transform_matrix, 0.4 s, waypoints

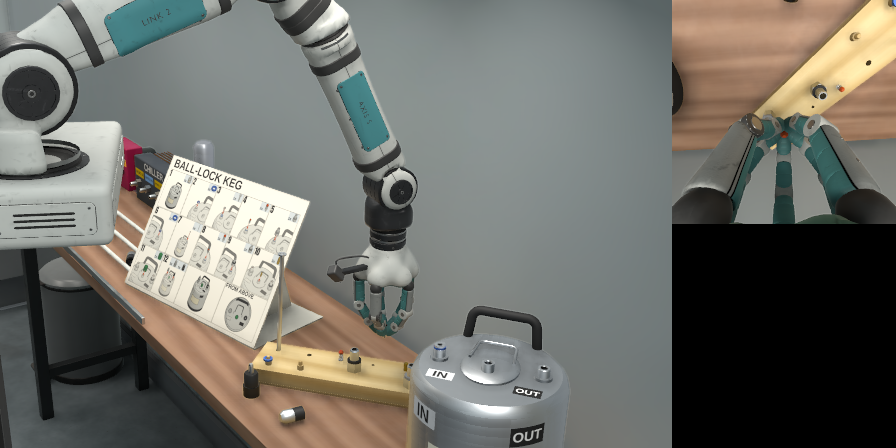R 581 148 142, 0 0 -100, 56 83 1, 5, tips 0 -10 146, 10 -3 146, 7 9 146, -6 9 146, -10 -3 146. Base. Camera 252 -1190 859, 17 92 -36, 99 -17 2
matrix: -0.831 0.556 0.004 0.581 0.556 0.831 0.003 0.148 -0.001 0.005 -1.000 0.142; gripper: 0.005; thumb: 0.000 -0.010 0.146; index: 0.010 -0.003 0.146; middle: 0.007 0.009 0.146; ring: -0.006 0.009 0.146; little: -0.010 -0.003 0.146
base: 0.000 0.000 0.000

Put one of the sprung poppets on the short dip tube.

matrix: -0.895 0.445 -0.001 0.586 0.445 0.895 -0.005 0.012 -0.001 -0.005 -1.000 0.235; gripper: 0.000; thumb: 0.000 -0.007 0.145; index: 0.005 -0.002 0.143; middle: 0.003 0.005 0.143; ring: -0.003 0.005 0.143; little: -0.004 -0.002 0.143
